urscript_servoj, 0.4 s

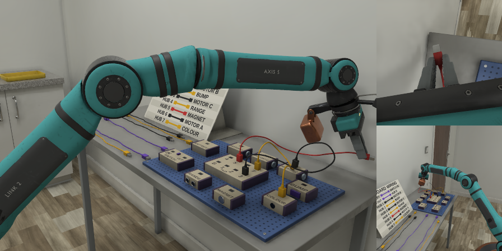R joints 54 41 53 -11 62 -130, 658 -883 853, 9 -41 -91, -98 15 -17, 14. Camera -285 -760 1199, 88 35 -31, 37 -93 0
servoj([0.9411, 0.7149, 0.9327, -0.1915, 1.0896, -2.2736])
rq_move(223)

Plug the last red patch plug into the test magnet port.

servoj([0.9989, 0.6339, 0.9014, 0.0989, 1.2129, -2.1732])
rq_move(255)
